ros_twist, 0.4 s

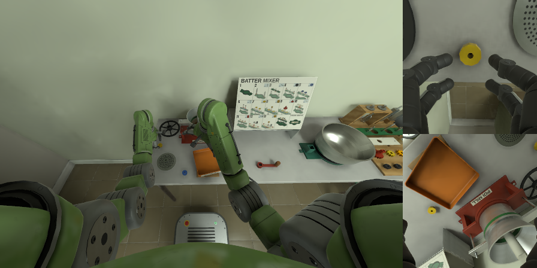R 449 0 254, 16 14 -98, 55 81 21, 126, tips 19 -91 135, 18 91 136, -18 91 136, -18 -91 135. L 573 298 40, 0 0 -100, -100 -1 0, 43, tips 19 30 147, 18 -29 147, -18 -29 147, -18 30 147. Base. Head 0 55. Camera 105 1 809, 58 0 -82, 0 -100 0

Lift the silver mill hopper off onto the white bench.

right_twist: {linear: {x: 0.210, y: 0.039, z: 0.049}, angular: {x: -0.19, y: 0.04, z: 0.64}}
right_gripper: {position: 0.126}
right_thumb: {thumb_x: 0.000, thumb_y: 0.000, thumb_z: 0.000}
right_index: {index_x: 0.000, index_y: 0.000, index_z: 0.000}
right_middle: {middle_x: 0.000, middle_y: 0.000, middle_z: 0.000}
right_ring: {ring_x: 0.000, ring_y: 0.000, ring_z: 0.000}
left_twist: {linear: {x: 0.001, y: 0.001, z: -0.001}, angular: {x: 0.00, y: 0.00, z: 0.00}}
left_gripper: {position: 0.043}
left_thumb: {thumb_x: 0.000, thumb_y: 0.000, thumb_z: 0.000}
left_index: {index_x: 0.000, index_y: 0.000, index_z: 0.000}
left_middle: {middle_x: 0.000, middle_y: 0.000, middle_z: 0.000}
left_ring: {ring_x: 0.000, ring_y: 0.000, ring_z: 0.000}
cmd_vel: {linear: {x: 0.000, y: 0.000}, angular: {z: 0.000}}
head: {pan: 0.00, tilt: 0.00}
